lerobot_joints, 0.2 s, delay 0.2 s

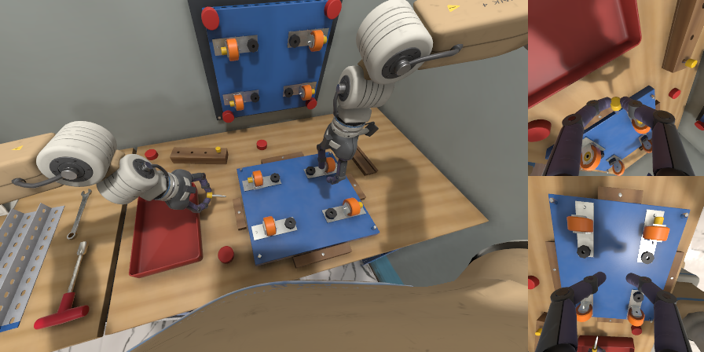R joints 116 36 -115 119 -72 13 -12, 348 -255 145, 0 0 -100, -100 -4 0, 29, tips 0 -23 146, 0 23 147. L joints 80 27 -90 113 -64 -25 -34, 396 72 78, 29 -37 -88, 87 -29 41, 9, tips 0 13 144, 0 -13 145. Torso joints 514. Base. Camera 92 -19 553, 56 -14 -81, -25 -97 0
{"right_j1.pos": 116.3, "right_j2.pos": 36.1, "right_j3.pos": -114.9, "right_j4.pos": 119.3, "right_j5.pos": -72.0, "right_j6.pos": 12.6, "right_j7.pos": -11.5, "right_grip.pos": 23, "right_thumb_x.pos": 0.0, "right_thumb_y.pos": -22.9, "right_thumb_z.pos": 145.6, "right_index_x.pos": 0.0, "right_index_y.pos": 22.6, "right_index_z.pos": 146.5, "left_j1.pos": 80.2, "left_j2.pos": 26.7, "left_j3.pos": -89.8, "left_j4.pos": 113.0, "left_j5.pos": -64.0, "left_j6.pos": -25.5, "left_j7.pos": -33.6, "left_grip.pos": 7, "left_thumb_x.pos": 0.0, "left_thumb_y.pos": 13.2, "left_thumb_z.pos": 143.9, "left_index_x.pos": 0.0, "left_index_y.pos": -12.9, "left_index_z.pos": 145.1, "t1.pos": 514.3, "forward.pos": 0.0, "left.pos": 0.0, "turn_left.pos": 0.0}

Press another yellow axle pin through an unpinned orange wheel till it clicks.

{"right_j1.pos": 116.3, "right_j2.pos": 36.1, "right_j3.pos": -114.9, "right_j4.pos": 119.3, "right_j5.pos": -72.1, "right_j6.pos": 12.6, "right_j7.pos": -11.5, "right_grip.pos": 23, "right_thumb_x.pos": 0.0, "right_thumb_y.pos": -23.0, "right_thumb_z.pos": 145.6, "right_index_x.pos": 0.0, "right_index_y.pos": 22.9, "right_index_z.pos": 146.5, "left_j1.pos": 69.9, "left_j2.pos": 29.6, "left_j3.pos": -85.1, "left_j4.pos": 118.1, "left_j5.pos": -58.6, "left_j6.pos": -17.1, "left_j7.pos": -16.4, "left_grip.pos": 0, "left_thumb_x.pos": 0.0, "left_thumb_y.pos": -25.0, "left_thumb_z.pos": 116.7, "left_index_x.pos": 0.0, "left_index_y.pos": 38.7, "left_index_z.pos": 98.0, "t1.pos": 514.3, "forward.pos": 0.0, "left.pos": 0.0, "turn_left.pos": 0.0}
